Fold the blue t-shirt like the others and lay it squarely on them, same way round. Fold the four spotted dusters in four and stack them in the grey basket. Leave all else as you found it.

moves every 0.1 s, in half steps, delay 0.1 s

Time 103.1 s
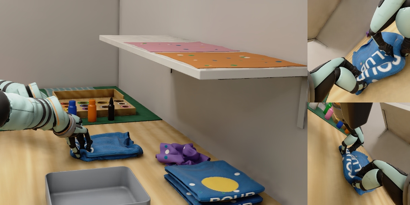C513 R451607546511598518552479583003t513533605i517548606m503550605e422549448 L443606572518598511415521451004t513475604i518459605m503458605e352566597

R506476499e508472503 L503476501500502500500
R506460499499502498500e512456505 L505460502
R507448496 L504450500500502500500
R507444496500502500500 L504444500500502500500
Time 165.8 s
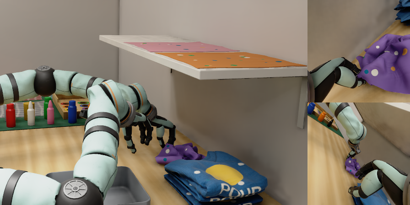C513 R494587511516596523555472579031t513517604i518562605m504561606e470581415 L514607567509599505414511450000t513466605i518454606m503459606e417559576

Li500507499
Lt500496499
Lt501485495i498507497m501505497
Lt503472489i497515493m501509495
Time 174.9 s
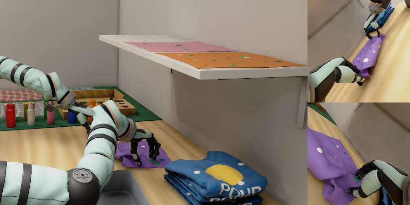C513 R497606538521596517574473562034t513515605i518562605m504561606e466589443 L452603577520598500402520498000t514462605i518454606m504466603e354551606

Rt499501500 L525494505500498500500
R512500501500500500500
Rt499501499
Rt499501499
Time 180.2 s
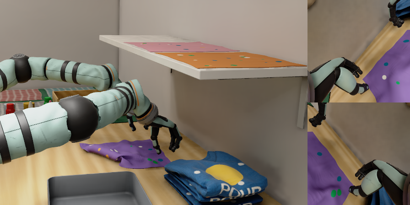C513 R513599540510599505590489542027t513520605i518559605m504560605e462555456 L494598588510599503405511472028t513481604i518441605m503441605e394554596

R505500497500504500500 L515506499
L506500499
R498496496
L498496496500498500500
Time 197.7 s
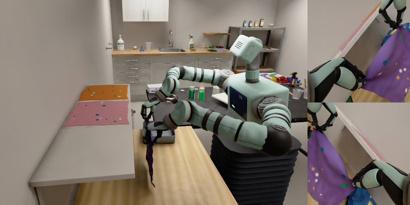C522 R492615479481598492409479464000t513534605i517545606m502540606e538577564 L497615428479598503597521486000t512469604i519458605m502459605e590582382

R510520505502500496500 L513518502500500494500
R517528507503500492500 L518528503499500493500
R531528508505498490500 L530528504498500491500
R542524509505498490500 L542522506498500489500
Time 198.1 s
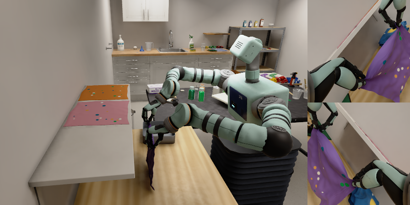C522 R494621479485599494408484464000t513534605i517545606m502540606e538579565 L500621428484599502598516485000t512469604i519458605m502459605e592583381

R550514509503500492500 L549514508499500490500
R553506510502500493500 L553506510499502493500
R555504508502500493500 L555504508499502493500
R552506508503500495500 L553506510499502493500
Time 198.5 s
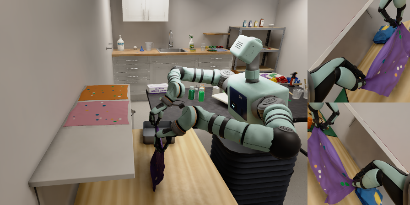C522 R505624481491600496408490463000t513534605i517545606m502540606e538578567 L511624430490600501598510485000t512469604i519458605m502459605e598581379

R549514508503500495500 L550514509499502493500
R549522508502500493500 L548520509499502493500
R546528508502500493500 L545526509499504493500
R541532507503500495500 L542532506
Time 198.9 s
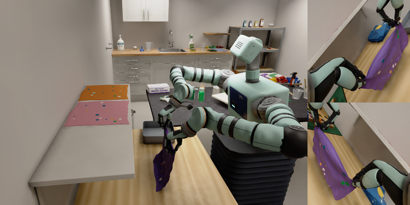C522 R516629482495600498407495463000t513534605i517545606m502540606e538579567 L522629431495600501598505483000t512469604i519458605m502459605e603580377

R538536507502500496500 L536536506499502496500
R535538507502500496500 L534538505499502496500
R528538505502500496500 L528536505499502496500
R522534505502500496500 L522532505499502496500
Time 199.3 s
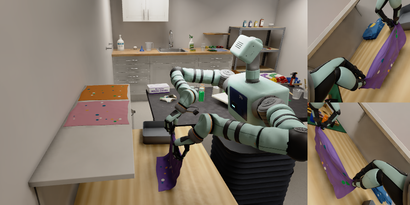C522 R524637483498600500407498463000t513534605i517545606m502540606e537583566 L530637432498600500598502481000t512469604i519458605m502459605e606582375

R514522504 L515522505
R508512503 L510512505
R505504503 L505504503
hold
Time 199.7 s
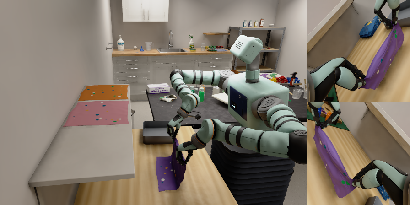C522 R526643483500600500407500463000t513534605i517545606m502540606e537585565 L533642432500600500598500481000t512469604i519458605m502459605e606583375

hold
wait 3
R500498503
hold
hold
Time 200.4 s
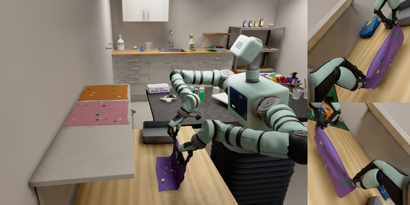C522 R526643483500600500407500463000t513534605i517545606m502540606e537585565 L533642432500600500598500481000t512469604i519458605m502459605e606583375

hold
R505500503 L505500503499502498500
R511504504 L508504503
R517512507500502497500 L515512505500500497500
R523520509502502496500 L521520509499500496500
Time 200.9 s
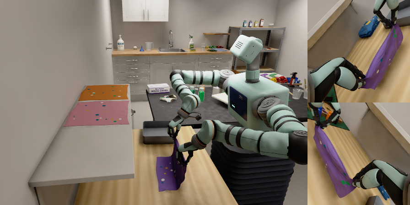C522 R528644484500600500407500463000t513534605i517545606m502540606e537586565 L534644433501600500598499480000t512469604i519458605m502459605e607584375

R523528509502502493500 L521528509498500494500
R521536509503502492500 L518534508498498491500
R508540506504502489500 L505538506498496489500
R491536502505504488500 L490538503498494489500
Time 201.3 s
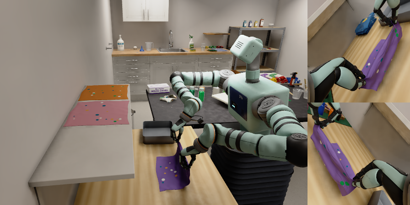C522 R532651485506600503407506465000t513534605i517545606m502540606e537590564 L537651434506600499598493481000t512469604i519458605m502459605e604588376

R474530501504506489500 L474532501498494489500
R465524499502506490500 L463524500498492489500
R460520500502506490500 L459520498498492489500e455518518
R460520500503506492500 L459518498498492491500e456514519
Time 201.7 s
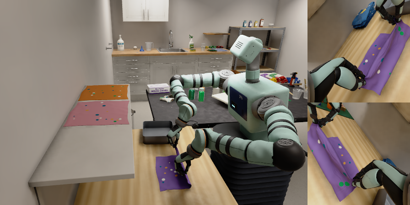C522 R525659485516599505406517470000t513534605i517545606m502540606e537595563 L530659433517598498598483487000t512469604i519458605m502459605e595593379

R460520500503504492500 L459518498498492491500
R462520499502506490500 L461520497499492490500
R463522497502506490500 L463522497499492490500
R462524499503506492500 L463524497498490491500
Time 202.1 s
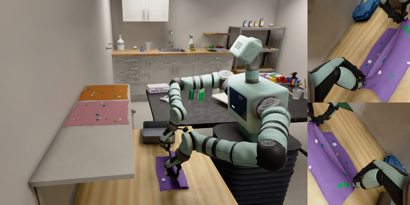C522 R517664484523597507407524474000t513534605i517545606m502540606e537599560 L522664433524597499597476493000t512469604i519458605m502459605e587597384

R462524499502506493500 L461524497499490493500
R463522497501506492500 L462522499499492493500
R466520497501506492500 L466520497499492493500
R472516498502506493500 L472516498499494493500
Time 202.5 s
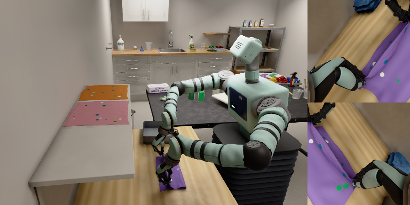C522 R509670483530595507408531478000t513535605i517545606m502540606e539603555 L513670432531595500595469500000t512469604i519458605m502459605e579601389

R482510500 L482510500499496496500
R490506501500502500500 L490504501499496498500
R497500503 L496500501
R501496504500500500500
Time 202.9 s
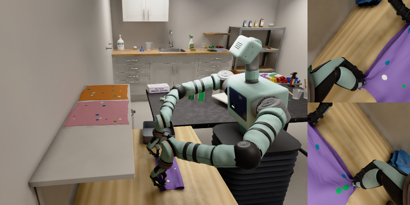C522 R504672483533594507408534481000t513535605i517545606m502540606e539605552 L509672432535594501594465503000t512469604i519458605m502459605e577603392

R503496503
hold
Lt502480492i497515493
R501496502t501515494i500491496m502498498 Lt502487495i498508496m501502498
R498496501t500498498i501504499m501509500 L501494502t501501499i499494500m501491500
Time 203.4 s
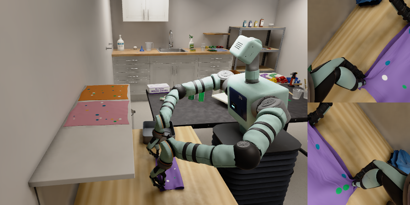C522 R504672483533594507408534481000t513535605i517545606m502540606e539605552 L509672431534594501594466503000t512469604i518458606m502459605e577603392

Rt500487499i501513499m500515500 L498494501t500510500i500486500m501484500
R498496501t499484500i500515500m501517500 L497496500t500513501i499483501m501485500
R497496503t500486500i500511500m501513500 L497496503i500487500m501489500
R497496503t500494500i500504500m501506500 L497496503t500505501i500495500m500496500
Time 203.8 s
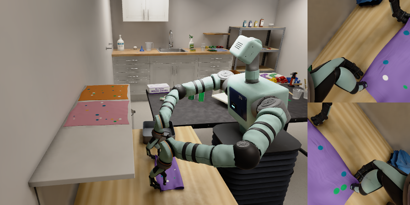C522 R503672483533594508408534481026t513520604i518559606m503558605e539605552 L508672431534594501594466503026t512480604i518441606m504442605e576603392

Lt500501500
R500496503 L498496501
R497496503 L497496503
R493496501498500501500 L493496501
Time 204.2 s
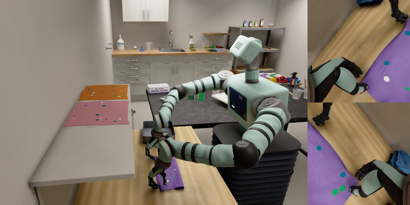C522 R502672483533594508408534481027t513520604i518559605m504559605e540605551 L507672431534594501594466503026t512480604i518441606m503441605e576603393

R486496499500500503500 L486496499500500503500
R480496499500500506500 L480496499500500506500
R475496498498500507500 L475494498500500506500
R472494498498500507500 L472494498499502508500
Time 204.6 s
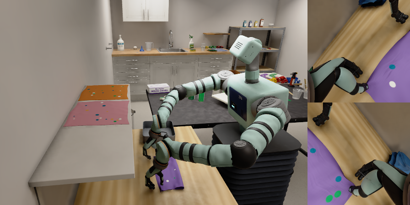C522 R498672482530595507407531481027t513520604i518559605m504559605e540605549 L503672431532595501595468503026t512480604i518441606m503441605e574604395

R473490499498498510500 L473492499499502511500
R477486498496496514500 L477486498499502514500
R487478500494494518500 L487476500500506518500
R498468501494490521500 L496468501500510521500
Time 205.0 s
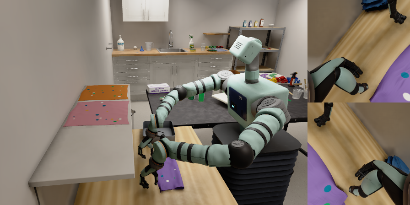C522 R492670481521598505405521477027t513520604i518559605m504559605e540605550 L497670430521598500598479500026t512480604i518441606m503441605e574604395

R503462503494490518500 L501464502500512518500
R503462503495492515500 L501462502500510516500
R503466503495492512500 L501466502500508513500
R503472503498494510500 L503470500501506510500
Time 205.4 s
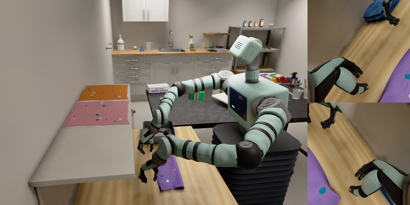C522 R492662481507600502405508469027t513520604i518559605m504559605e538601556 L496662430508600499599492492026t512480604i518441606m503441605e578602390

R503480503498496507500 L503478503501504507500
R504486502e498490501 L503486503
L501492502500500503500
R501494502
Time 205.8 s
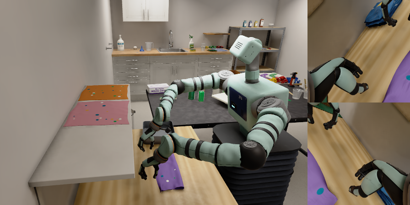C522 R492660481505600502405505468027t513520604i518559605m504559605e538599557 L496660430505600499599495491026t512480604i518441606m503441605e580601389

L503496503500500500500
L503496503
R503496503500498500500t500497500i500502500m500503500 Lt500502500i500498500m500498500
R503494503500496500500t500494500i500506500m500506500 L507496502500504500500t500507500i500494500m500493500
R504492502498492501500t500494500m500506500 L514492504500508500500
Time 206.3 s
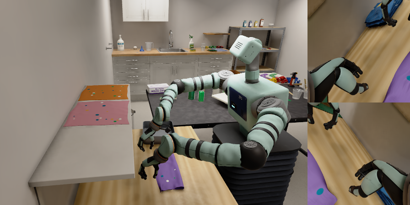C522 R492659481505600502406506467029t513518604i518560605m504561606e538599557 L496660430505600500599495490028t512481604i518440606m503440605e580601389

R504490499500484503500 L525488508500516503500
R506488498500476503500 L535486510500524503500
R509486495497472503500 L540486513501528502500
R510486494497468503500 L543486516501532502500
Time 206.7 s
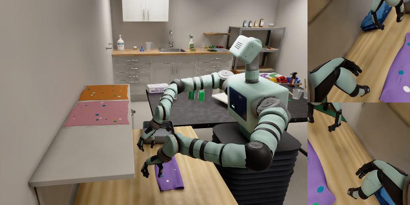C522 R492658480503600502411504454039t513514604i518565606m504565606e537598560 L502658431504600499597496476039t512486604i518435606m503435605e585599385

R512488492497466503500 L541488520503534503500
R513490491497466503500 L540490521503534503500
R512494490497466503500 L540492521501534502500
R512494487498466501500 L538494523501534502500
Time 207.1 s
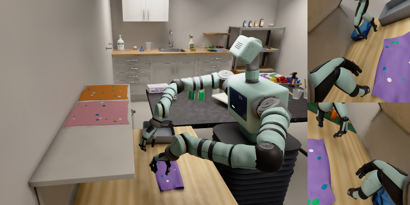C522 R495656478501600501426501433039t513514604i518565605m504566606e538600563 L511656435501600499588499452039t512487604i518435606m503434605e590598382

R514496485498466501500 L538498526501534502500
R515500484498466501500 L536500530501532502500
R518502482500466500500 L532502534501532502500
R520504477500466500500 L530504538502532499500
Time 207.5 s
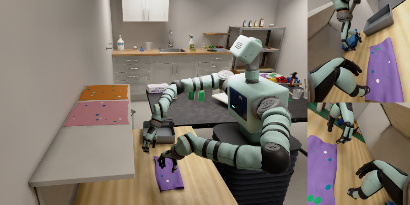C522 R497656474500600500446500416039t513514604i518565605m504566606e538602561 L518656441499600500573501432039t512487604i518435606m503434605e592598381

R520508475500466500500 L530506541502532499500
R520510475500466500500 L527508543500532500500e484512509
R522512473500466500500 L522512541500532500500e479514513
R522514473500466500500 L521514543500532500500
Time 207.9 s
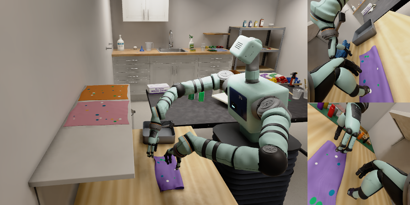C522 R501659468500600501469501405039t513514604i518565605m504566606e539606555 L524659449499600500554501416039t512487604i518435606m503434605e589601382

R522516473500466500500 L517518541501532502500
R521522472500468500500 L515524539503532500500
R518530474498474501500 L509528535502524499500
R513534478498482501500 L505532527500516500500
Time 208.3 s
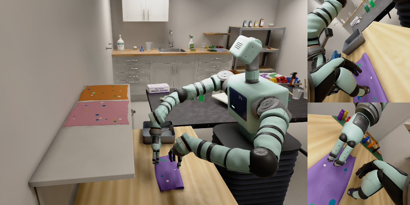C522 R506665461500600500496500400039t513514604i518565605m504566606e542612545 L528665458500600502531502405039t512487604i518435606m503434605e585607386

R508524485500490500500 L501526520500510500500
R508514493500494500500 L502514511500506500500
R506504498 L504504507
hold
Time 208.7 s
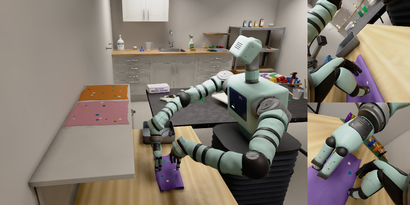C522 R507670458500600500501500400039t513514604i518565605m504566606e545614540 L528669461500600502526502403039t512487604i518435606m503434605e583610388

R503496503
hold
L501498502
R503498503 L501500502
R503504503 L501504502
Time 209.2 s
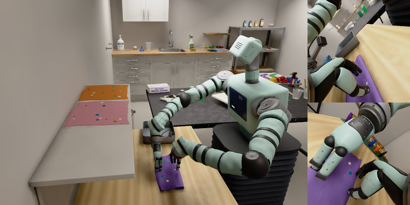C522 R507670458500600500501500400039t513514604i518565605m504566606e545614540 L528669461500600502526502403039t512487604i518435606m503434605e583611389

R504510505498500501500 L501512502
R505516503 L501518502
R505520503497500500500 L501520502501500502500
R505518503 L501520502
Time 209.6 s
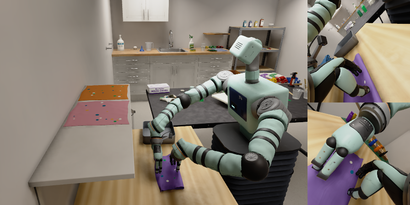C522 R507674458500600499501499400039t513514604i518565605m504566606e546617540 L528674461500600503526503403039t512487604i518435606m503434605e584613389

R505512503497500500500 L501514502
R503506503 L501506502
hold
R503500503
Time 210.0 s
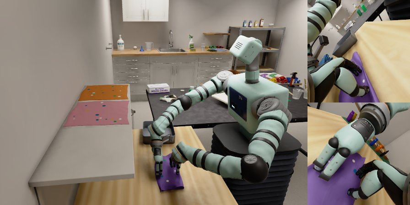C522 R507676458500600498501498400039t513513604i518565605m504565605e547618540 L528676461499600503526503403039t512487604i518435606m503434605e584615390

hold
hold
Rt500506500i500495500m500495500 Lt500495501i500506500m500505500
Lt500495500
Ri500495500m500495500 Lt500495500i500507500m500505500
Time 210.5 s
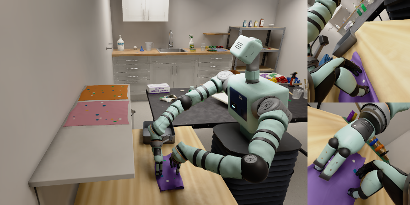C522 R507676458500600498501498400033t512516604i518562606m504562605e547618540 L528676461499600502526502403034t512485605i518439606m503438605e584614390

Rt500505500i500494500m500495500 Lt500494500i500507500m500505500
Ri500494500m500495500 Li500507500m500505500
Rt500504500i500494500m500495500 Lt500495500i500507500m500505500
Rt500505500i500494500m500495500 Lt500494500i500508500m500506500
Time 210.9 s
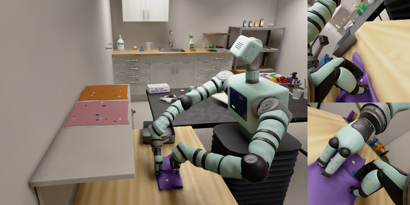C522 R507676458500600498501498400024t512519605i518556606m504556605e547618540 L528676461499600502526502403024t512482605i518447606m503444605e584614390

Ri500494500m500495500 Lt500493500i500508500m500505500
Rt500505500i500494500m500495500 Lt500493500i500508499m500506500
Rt500505500i500493500m500495500 Lt500493499i500509498m500506499
Rt500505500i500493500m500495500 Lt501492499i500508498m500506499
